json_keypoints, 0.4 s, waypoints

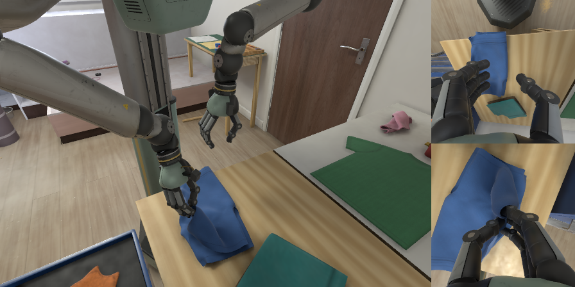R 340 -314 73, 40 -9 -91, -8 -99 7, 0, tips 0 -6 144, 23 -2 146, 0 10 150, -23 -1 146. L 311 -119 182, -1 -14 -99, 61 79 -12, 47, tips 0 33 145, 23 -32 147, 0 -32 147, -23 -32 147. Base. Camera 624 -618 594, -44 67 -59, 84 55 0
{"right": {"points": [291.4, -302.8, 182.4, 340.7, -304.2, 72.5, 339.1, -324.1, 73.9], "thumb": [0.0, -5.5, 143.9], "index": [23.0, -2.0, 145.6], "middle": [0.0, 10.2, 149.6], "ring": [-23.0, -1.0, 145.6]}, "left": {"points": [313.0, -101.8, 300.4, 331.7, -92.1, 177.6, 290.7, -145.1, 185.7], "thumb": [0.0, 33.3, 145.0], "index": [23.0, -31.8, 146.7], "middle": [0.0, -31.9, 147.1], "ring": [-23.0, -31.8, 146.8]}, "base": [0.0, 0.0, 0.000]}

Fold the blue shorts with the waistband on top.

{"right": {"points": [293.2, -292.3, 172.0, 338.1, -295.5, 60.3, 333.2, -314.9, 60.7], "thumb": [0.0, -0.3, 141.7], "index": [23.0, -2.2, 145.5], "middle": [0.0, -1.2, 145.3], "ring": [-23.0, -1.1, 145.6]}, "left": {"points": [313.1, -101.6, 300.4, 331.8, -91.9, 177.5, 290.7, -145.0, 185.6], "thumb": [0.0, 33.4, 144.9], "index": [23.0, -31.9, 146.7], "middle": [0.0, -32.0, 147.0], "ring": [-23.0, -31.9, 146.7]}, "base": [-0.1, 0.1, 0.000]}
